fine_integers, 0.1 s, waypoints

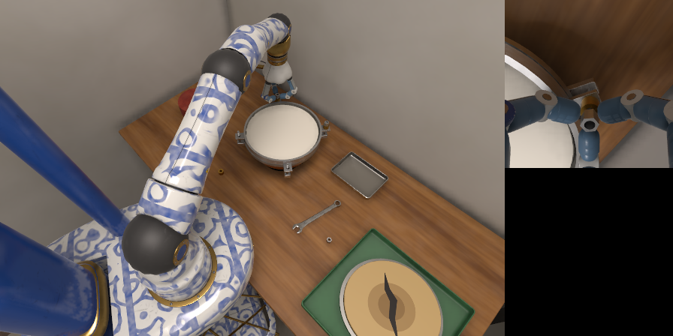R 476 474 894, -1 0 -100, 92 40 -1, 18, tips 0 -17 133, 15 8 132, -14 9 132. Base. Camera 191 -252 1642, 13 54 -83, 94 -33 -7
47571,47369,89374,-17175,-26176,80,1764,0,-1660,13254,1487,828,13213,-1450,856,13243,0,0,0

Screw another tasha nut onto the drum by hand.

47571,47369,89574,-3118,-31137,77,1797,0,-1661,13268,1471,768,13194,-1475,876,13262,25,15,0
